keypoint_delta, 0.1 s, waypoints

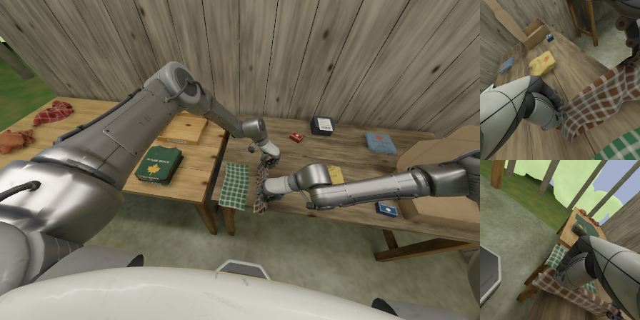R 112 627 281, -11 99 2, -98 -11 15, 0, tips 18 48 132, 18 63 135, 6 59 134, -11 56 131. L 129 644 472, -16 99 0, -98 -16 15, 0, tips 18 -47 133, 24 -62 135, 6 -61 135, -11 -56 131. Base. Head 9 52. Camera 732, 0 79 62, 100 0 0

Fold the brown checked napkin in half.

R543530491481498503481495503t504532482i504477490m500492496r500501500 L543527496471491504479498502t501484493i498512496m500507497r500500500 B500500500 E498500
